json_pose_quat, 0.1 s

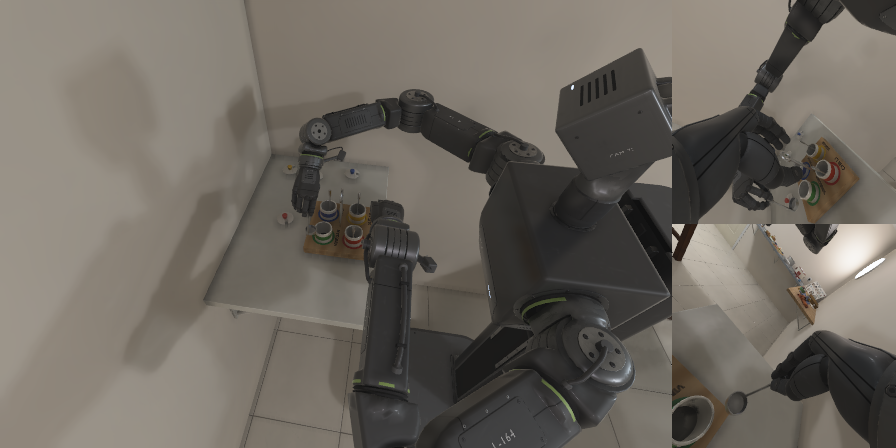R 539 -147 185, 12 19 -98, -11 98 17, 0, tips 13 32 105, 18 41 105, 3 45 106, -11 38 102, -23 40 92. L 346 -44 281, 16 -36 -92, 13 93 -34, 33, tips 13 -17 104, 18 -62 105, 3 -62 106, -10 -62 102, -23 -64 91. Camera 387 398 804, 9 -64 -77, -99 -15 1
{"right": {"position": [0.539, -0.147, 0.185], "rotation": [0.063, -0.052, 0.992, 0.091], "gripper": 0.000, "thumb": [0.013, 0.032, 0.105], "index": [0.018, 0.041, 0.105], "middle": [0.003, 0.045, 0.106], "ring": [-0.011, 0.038, 0.102], "little": [-0.023, 0.040, 0.092]}, "left": {"position": [0.346, -0.044, 0.281], "rotation": [0.092, 0.048, 0.979, -0.178], "gripper": 0.033, "thumb": [0.013, -0.017, 0.104], "index": [0.018, -0.062, 0.105], "middle": [0.003, -0.062, 0.106], "ring": [-0.010, -0.062, 0.102], "little": [-0.023, -0.064, 0.091]}}

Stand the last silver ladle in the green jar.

{"right": {"position": [0.514, -0.173, 0.179], "rotation": [0.049, -0.139, 0.984, 0.097], "thumb": [0.013, 0.036, 0.103], "middle": [0.003, 0.043, 0.105]}, "left": {"middle": [0.003, -0.063, 0.106]}}
